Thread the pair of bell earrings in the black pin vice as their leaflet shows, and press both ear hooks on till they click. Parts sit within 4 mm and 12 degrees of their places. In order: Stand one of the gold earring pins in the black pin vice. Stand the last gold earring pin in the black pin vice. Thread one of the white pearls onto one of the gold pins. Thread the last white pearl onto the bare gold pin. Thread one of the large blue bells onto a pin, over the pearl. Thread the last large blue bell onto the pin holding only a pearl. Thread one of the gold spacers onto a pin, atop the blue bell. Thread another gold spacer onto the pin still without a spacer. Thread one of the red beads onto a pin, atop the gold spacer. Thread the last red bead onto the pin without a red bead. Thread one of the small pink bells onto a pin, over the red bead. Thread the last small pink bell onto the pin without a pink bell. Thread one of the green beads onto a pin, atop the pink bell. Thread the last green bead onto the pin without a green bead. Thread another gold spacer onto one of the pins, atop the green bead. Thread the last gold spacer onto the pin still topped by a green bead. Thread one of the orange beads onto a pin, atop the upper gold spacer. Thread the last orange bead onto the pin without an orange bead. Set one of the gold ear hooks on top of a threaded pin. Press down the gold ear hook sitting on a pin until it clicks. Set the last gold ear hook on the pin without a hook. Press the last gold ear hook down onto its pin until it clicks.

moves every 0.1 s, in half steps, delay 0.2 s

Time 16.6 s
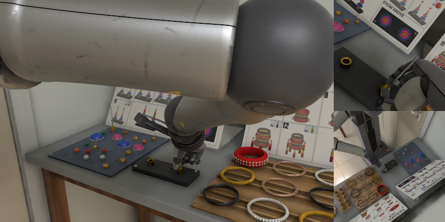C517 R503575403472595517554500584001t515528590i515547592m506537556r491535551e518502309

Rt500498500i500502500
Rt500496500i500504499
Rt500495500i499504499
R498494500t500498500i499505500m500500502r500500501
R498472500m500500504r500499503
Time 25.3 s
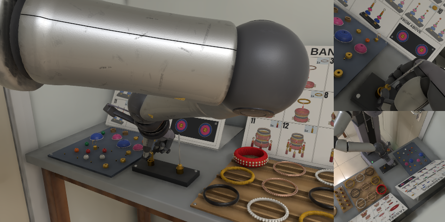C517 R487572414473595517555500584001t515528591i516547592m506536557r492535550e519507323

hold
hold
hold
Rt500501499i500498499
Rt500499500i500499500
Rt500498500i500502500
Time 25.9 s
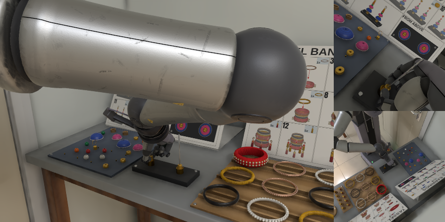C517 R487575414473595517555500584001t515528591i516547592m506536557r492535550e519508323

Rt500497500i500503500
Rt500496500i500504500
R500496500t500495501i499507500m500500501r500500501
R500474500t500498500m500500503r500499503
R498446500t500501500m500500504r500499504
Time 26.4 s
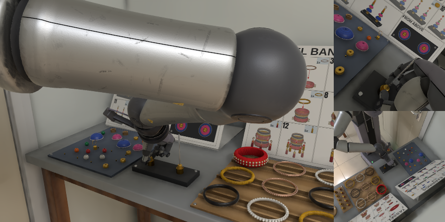C517 R487575414473595517555500584005t515525591i516549592m506536557r492535550e519508323

R498412500
R496394500m499500502r500500502
R488400503
R473424508498500500500m500500501r500500501
R443466520498502498500e500506548
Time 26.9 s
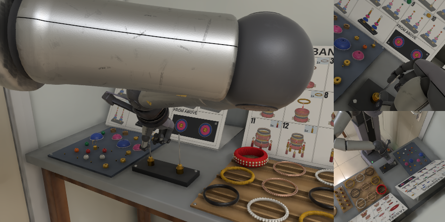C517 R487564414473595518555500584010t515524591i515555592m505536561r492534554e520504321

R416504532496504496500e496526585
R397536542496506494500e487546613
R389556543496506494500e475556624
R391568542498506494500e463564621
R399574538498506494500
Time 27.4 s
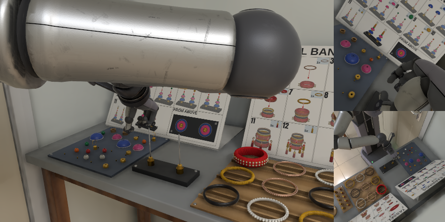C517 R478556417474595516556501583010t515524591i515555592m505536562r492534555e519505331

R420568528
R441556520
R467536511
hold
R494508500
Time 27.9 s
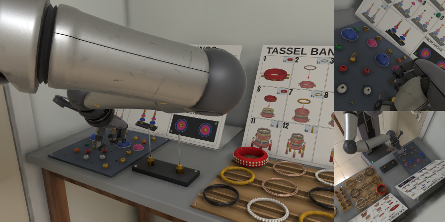C517 R459571424479597515559501581010t515524591i515555592m505536562r492534555e512516351

hold
hold
hold
R492512503
R486524507
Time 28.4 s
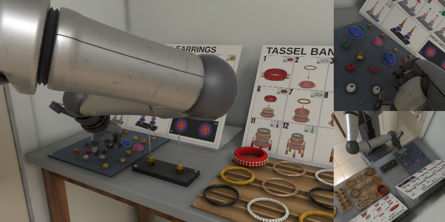C517 R457573425479596515559500581010t515524591i515555592m505536562r492534555e511517352

R484532507
R486532507
hold
hold
R498504500
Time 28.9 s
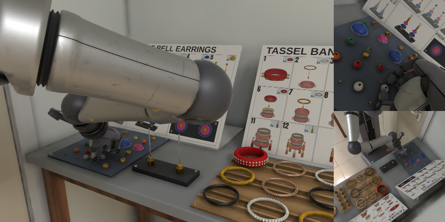C517 R455578426479596515559500581010t515524591i515555592m505536562r492534555e509519354

hold
hold
hold
Rt500504500i500495500
Rt500505500
Ri500494500
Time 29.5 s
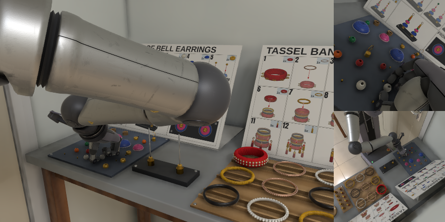C517 R455579426479596515559500581009t515524591i515555592m505536562r492534555e509520355

Ri501494500
Rt499497499i500499499
Rt500500498i501497498m500500499r500500499
Ri500498498m500500497r500500497
Rt500503499
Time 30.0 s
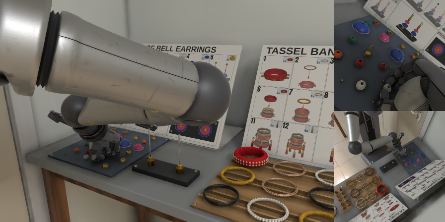C517 R455579426479596515559500581004t514526591i515549592m506536562r492534555e509520355

Rt500504499i500498499m500500497r500500498
R500494500i500497499m500500497r500500498
R506474498
R516448493t501503499r500501498e515478485
R537424481m500501499e531460462
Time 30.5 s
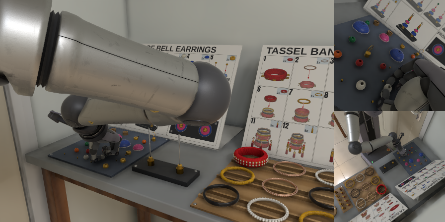C517 R455579426479596515559500581003t514527590i515548591m506536557r492534552e509520354

R560410469500498498500e543448435
R583410458
R597416451500496498500
R604424446498496500500
R610432446498496500500
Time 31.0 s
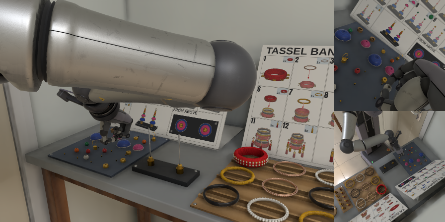C517 R463566422479597515559500581003t515527590i515548592m506537556r492535550e515513346

R612438443500496500500
R616446443500496500500
R616458441500496500500
R612470443
R593490453500498500500
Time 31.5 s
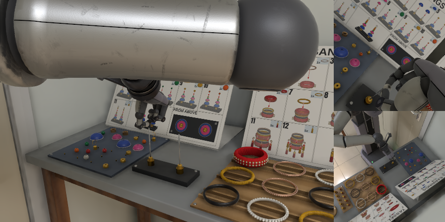C517 R488552410479597514556500583003t515527590i515548592m506537556r492535550e520500321

R568506467
R539512481
hold
hold
hold
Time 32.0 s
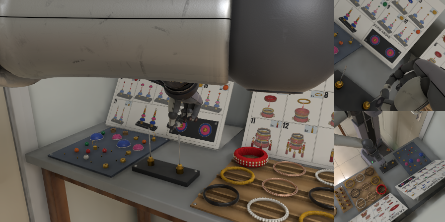C517 R503551403478597514555500584003t515527590i515548592m506537556r492535550e517497305

hold
R498510500
R496522500
R496528500
R496530500
R498542502
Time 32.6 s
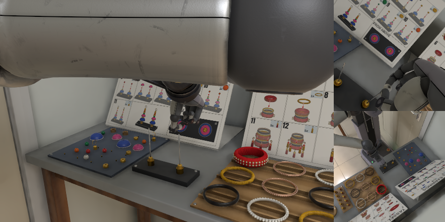C517 R504552403479597514555500583003t515527590i515548592m506537556r492535550e517497304

R498556502
R498570502
R498576500
R498570500
R498560498
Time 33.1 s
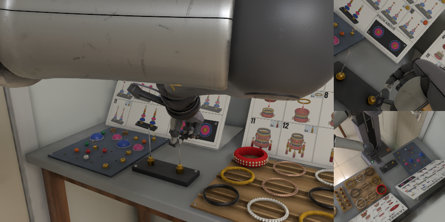C517 R503560403478597514555500583003t515527590i515548592m506537556r492535550e518498307

R498540500
hold
hold
hold
hold
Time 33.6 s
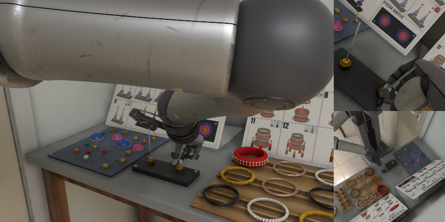C517 R503572403478597514555500584003t515527590i515548592m506537556r492535550e518501310

Rt500502500
R498498500500498500500t500501500i500499500
Rt500499500i500501500
R498494500500500500500t500498500i500502500
R498474500t500496501i500503500
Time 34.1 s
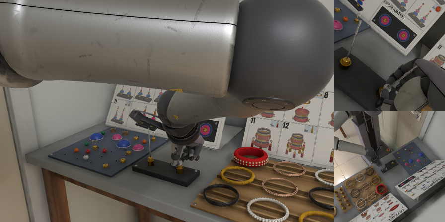C517 R503573403478597514555500584003t515527590i515548592m506537556r492535550e518501310

R498446500t500496500i500504500
R498410500t500498500i499505500m500500502r500500502
R492388503m500499504r500499503
R471390512m500499504r500499504
R444412522500498500500m500500504e503496518
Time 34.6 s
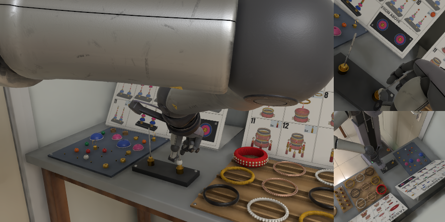C517 R503566403479597514555500583010t515523591i515554592m506537557r492535550e518499308

R412450535500496500500t499500500r500500502e510508553
R391484544e514520583
R377512549500496500500r500500501e512530607
R374530552500496500500e507536620
R374544552500496500500e496546629
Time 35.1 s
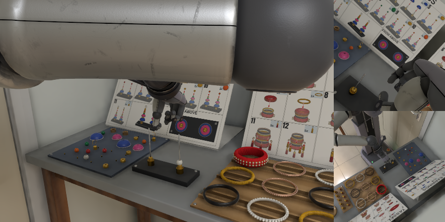C517 R492551407478597514554500584011t514523591i514556592m506537562r492534555e519498312

R375552550e486550629
R377558549500496500500e472560629
R381562547
R385564545
R391564542502496500500
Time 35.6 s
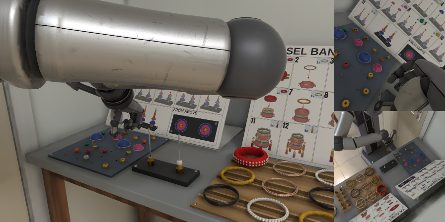C517 R470558416478597513552501585011t514523591i514556592m506537562r492534555e518507337

R410556535
R432544525
R459528513
R478514506
hold
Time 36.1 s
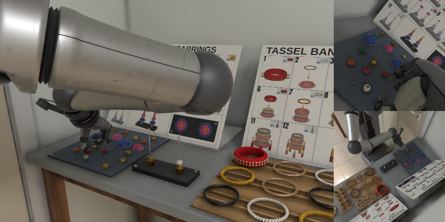C517 R449571425478597513550500587011t514523591i514556592m506537562r492534555e509517356

hold
hold
R492514505e492514503
R486526507e486520507
R487534509e484524507
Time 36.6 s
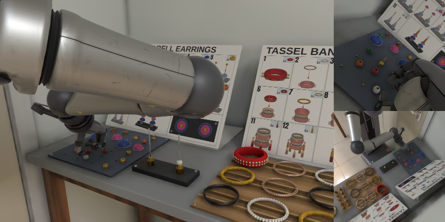C517 R446573426478597513550500587011t514523591i514556592m506537562r492534555e507519358

R490532507
R494524502
R496514500
hold
hold
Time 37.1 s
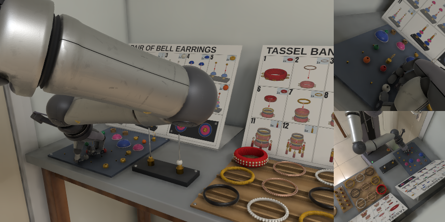C517 R444579427478597513550500587011t514523591i514556592m506537562r492534555e505522359

hold
Rt501505500i501495500
hold
Rt500504500i500495500
Ri501495500
Rt500497500i500499500
Rt500500499i500498499m500500499r500500499
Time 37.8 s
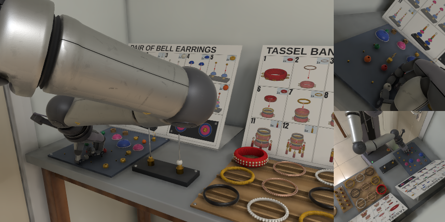C517 R444579427478597513550500587004t515527591i515551592m506537562r492534555e505523360

Ri500498498m500500497r500500497
Rt500503499i500497499
Rt500503499m500500497r500500498
R500496500m500500497r500500498
R512482495r500501498
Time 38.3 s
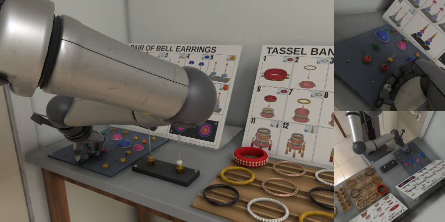C517 R444579427478597513550500587004t515527590i515549591m506537560r492534553e505523360

R529464490
R557446482500502500500
R580434474500504500500
R598428469e554444416
R606426466500504500500e553442402
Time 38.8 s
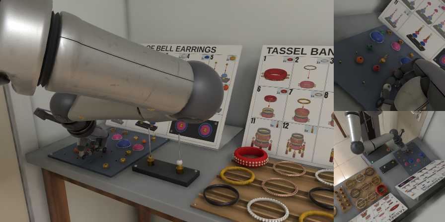C517 R448575426478597513550500587003t515527590i515549592m506537557r492535551e508519357

R610428464500504500500e544442394
R610428464498504500500e536442393
R610430464498504500500
R604436466500504500500
R588448471500504500500
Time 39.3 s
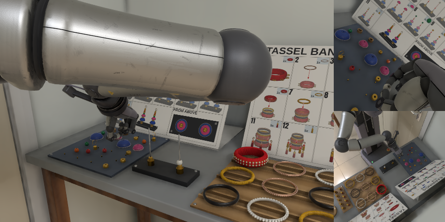C517 R467563420478597514552500585003t515527590i515549592m506537557r492535551e518508338

R566462477
R541478485
hold
hold
hold
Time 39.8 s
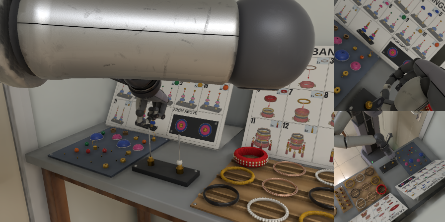C517 R486552414478597514554500584003t515527590i515549592m506537557r492535551e520500322

hold
R498510500
R498520500
R498528500
R498530500
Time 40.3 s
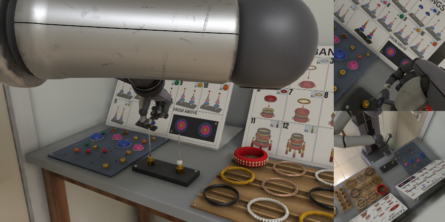C517 R487552413478597514554500584003t515527590i515549592m506537557r492535551e520500321

R498542500
R498556502
R498570500
R498576500
R498570500e495530512
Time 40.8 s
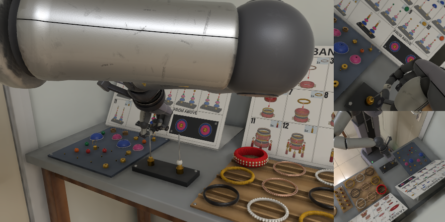C517 R487560413478597513554501584003t515527590i515549592m506537557r492535551e520502323

R496558500
R498540500
hold
hold
hold
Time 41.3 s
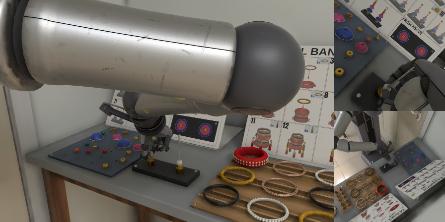C517 R487572414478597514554501584003t515527590i515549592m506537557r492535551e519507325

hold
Rt500501500
Ri500499500
Rt500499500i500501500
R498494500t500498500i500502500
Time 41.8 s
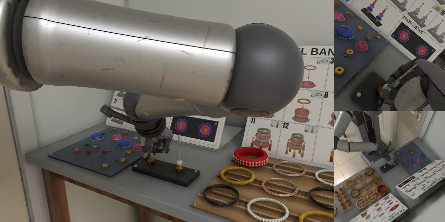C517 R487573414478597514554500584003t515527590i515549592m506537557r492535551e519507325

R498472500t500496500i500504500
R498446500t500495500i500505500
R498418500t499489500i498513499m500500503r500499502
R496408504t498487501i498516499m500500504r500499503
R486422521500494500500t498491501m500500504r500499504
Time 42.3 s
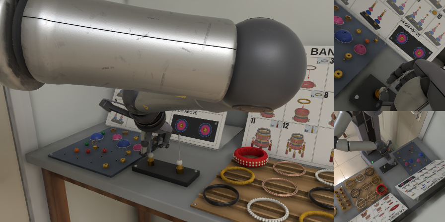C517 R487568414478597514555500584011t515522590i515554592m506537557r492535551e519506324

R469450544500486500500t499494500m500500503r500500503
R453488572500478500500e494512579
R441518593500472500500e487528599
R432540605500468500500
R428552610500466500500
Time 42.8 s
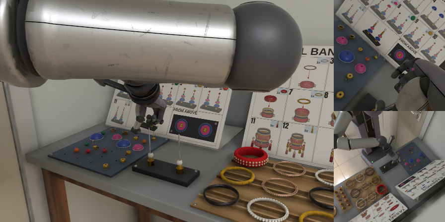C517 R482557421477597512548500588030t513510591i513569591m506537562r492534555e520502328

R430560608502466500500
R433562599502470500500
R446556580502476500500
R458546559502482500500
R475528536
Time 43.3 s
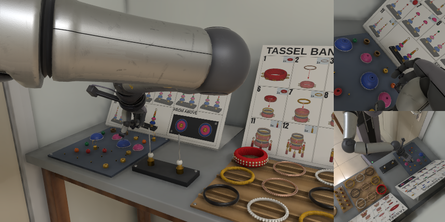C517 R469568441475597506528501596031t513510591i513569591m506537562r492534555e514509351

R487514517
hold
hold
hold
R498514500e496514500
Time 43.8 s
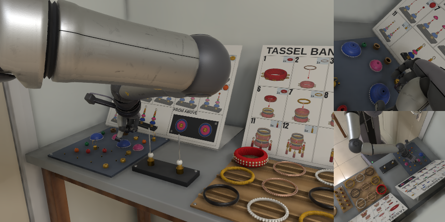C517 R465573447475597506522500598031t513510591i513569591m506537562r492534555e509511359

R498528500e494520500
R498536500e494522498
R498532498e494518500
R498522498e496512500
R498512498
hold
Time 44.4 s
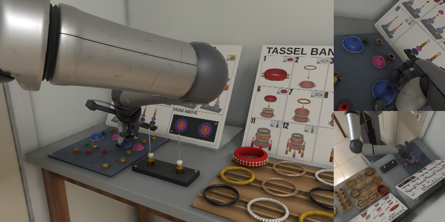C517 R465577447475597506522500598031t513510591i513569591m506537562r492534555e508514359

hold
R498500500500498498500t500503500i500496501
Rt500505500i500495501
Ri500495500
Rt501505500i501495500
R498500500500500500500i501495500
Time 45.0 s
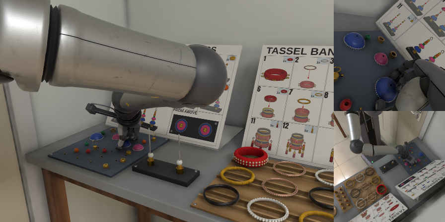C517 R465579447475597505521500598027t513512591i513566592m506537562r492534555e508515359

Ri501495500
Rt499500499i500498499
Rt499501499i500497498m500500497r500500498
hold
R498496500t500504499i500496499r500500497
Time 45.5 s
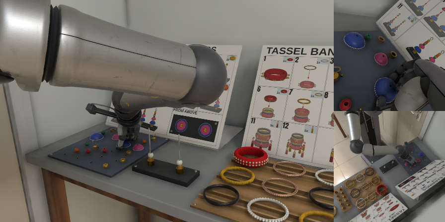C517 R465579447475597505521500598022t514514591i514561592m506537562r492534555e508515359

R498480500m500500497
R500462498r500500498
R509444487500502500500i501495499m500500497r500500498
R518434475
R529432462e531468454
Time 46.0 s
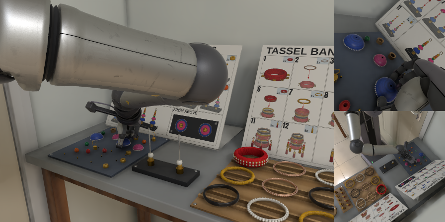C517 R465577447475597505521500598022t514515591i514562592m506537557r492534552e509513359

R537436453500502500500r500501499
R542444447500504500500
R546450442
R548456440500504500500
R549460438
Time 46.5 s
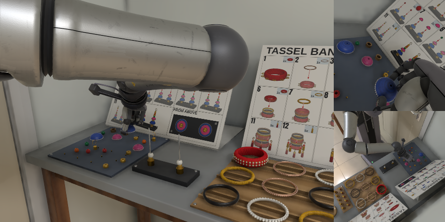C517 R471565440475597506523500597021t514516591i514562592m506537556r492535550e514507351

R549462436498504500500
R551464436498504500500
R551468434
R551470434500504500500
R551472434500504500500
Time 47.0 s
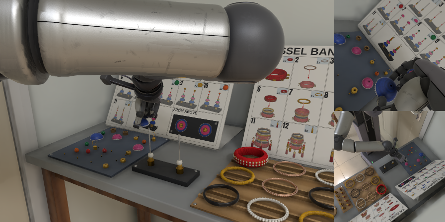C517 R481557428475597507526500597021t514516591i514562592m506537556r492535550e519501336

R553474434
R553476434498504500500
R553478434498504500500
R551482434498504500500
R549488438500504500500
